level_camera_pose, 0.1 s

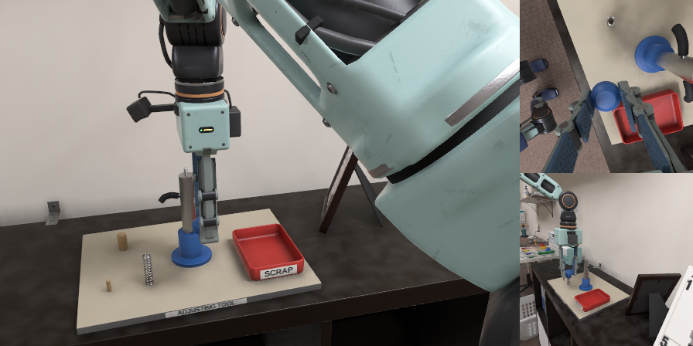R -81 339 642, -1 100 0, -24 0 97, 36. Camera 466, 0 38 92, 100 1 0
R480585411499600500476500597036

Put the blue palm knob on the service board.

R480594411499600500487500599030
